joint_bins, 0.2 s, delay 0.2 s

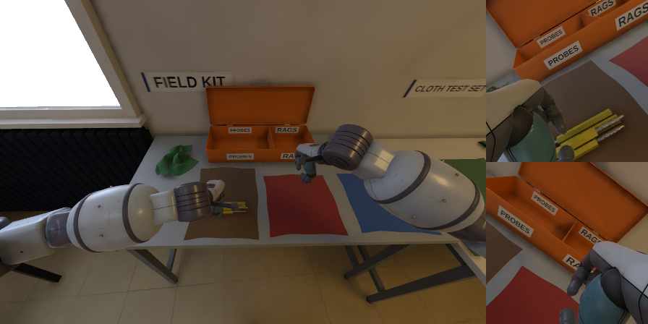R joints 60 55 -43 129 38 -85 52, 621 -213 961, 0 -1 -100, 100 7 0, 10, tips 24 36 133, 26 79 135, 9 54 92. L joints 70 49 -75 133 22 -84 82, 544 84 860, 0 -8 -100, -100 -1 0, 9, tips 24 -37 133, 26 -80 136, 9 -54 93. Torso joints 481. Base. Head 0 45. Camera 196 0 1447, 71 0 -71, 0 -100 0

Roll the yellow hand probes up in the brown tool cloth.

126 132 127 129 137 141 111 21 128 128 128 128 128 128 128 128 128 134 144 130 131 142 149 103 20 128 128 128 128 128 128 128 128 128 128 128 128 128 128 128
